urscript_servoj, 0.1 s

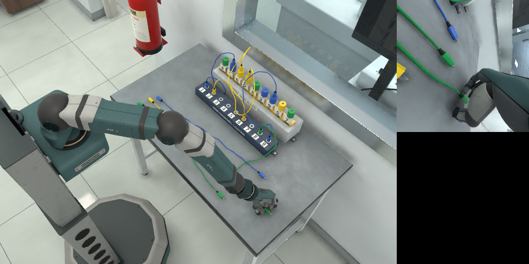R joints 52 85 66 -17 -44, 475 -550 799, -16 -47 -87, 95 -32 0, 7, tips 17 31 106, 18 61 107, 6 44 71. Torso joints 805. Base. Camera -70 -766 2125, 38 42 -82, 73 -68 -1
servoj([0.9064, 1.4872, 1.1501, -0.2987, -0.7646])
rq_move(237)
set_thumb([0.017, 0.031, 0.106])
set_index([0.018, 0.061, 0.107])
set_middle([0.006, 0.044, 0.071])
set_torso([0.805])
set_base([0.000, 0.000, 0.0000])

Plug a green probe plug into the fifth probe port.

servoj([0.9058, 1.4932, 1.1428, -0.2978, -0.7672])
rq_move(233)
set_thumb([0.018, 0.030, 0.106])
set_index([0.018, 0.062, 0.108])
set_middle([0.006, 0.043, 0.071])
set_base([0.000, 0.000, 0.0001])
